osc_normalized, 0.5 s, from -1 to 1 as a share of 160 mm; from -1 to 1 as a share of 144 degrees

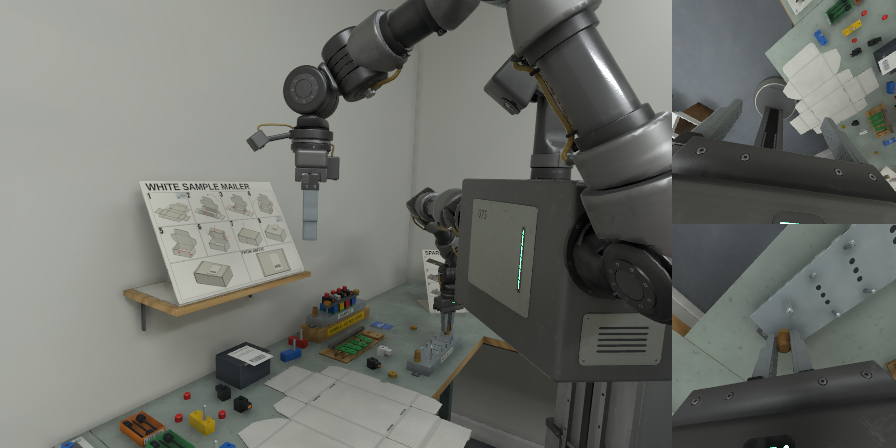R -76 -727 55, 0 -1 -100, 91 41 0, 18. L 457 9 522, 0 0 -100, 0 -100 0, 110. Camera 467 640 605, -8 -99 -12, -100 8 3

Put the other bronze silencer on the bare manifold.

[-0.001, 0.000, 0.000, 0.001, 0.000, -0.010, 0.47, 0.000, 0.000, 0.000, 0.000, 0.000, 0.000, -1.00]
